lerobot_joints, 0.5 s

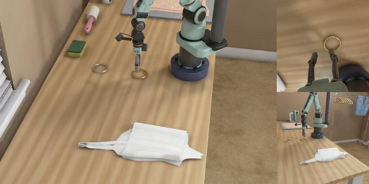R joints -6 30 -30 142 -15 10 24, 229 -73 75, 1 0 -100, -67 -74 -1, 36. Camera 1136 1229 1216, -45 -64 -63, -82 57 1
{"j1.pos": -5.7, "j2.pos": 29.9, "j3.pos": -29.6, "j4.pos": 142.1, "j5.pos": -15.0, "j6.pos": 10.5, "j7.pos": 24.5, "grip.pos": 39}

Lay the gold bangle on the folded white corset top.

{"j1.pos": -4.9, "j2.pos": 31.1, "j3.pos": -29.7, "j4.pos": 142.8, "j5.pos": -15.2, "j6.pos": 9.1, "j7.pos": 23.6, "grip.pos": 39}
